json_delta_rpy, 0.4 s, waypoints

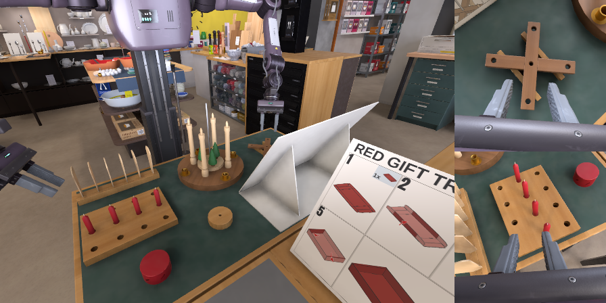R 448 -421 157, 23 63 -74, 94 -35 0, 30. L 383 333 84, 36 -36 -86, -71 -71 0, 46. Base. Camera 1029 -287 483, -73 46 -50, 54 84 -3

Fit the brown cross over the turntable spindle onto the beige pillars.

{"right": {"position": {"x": 0.0, "y": -0.1, "z": -0.1}}, "left": {"position": {"x": 4.6, "y": -6.0, "z": -37.0}, "rotation": {"roll": -0.1, "pitch": 0.0, "yaw": 0.0}}, "base": {"forward": 0.1, "left": -0.1, "turn_left": 0.0}}
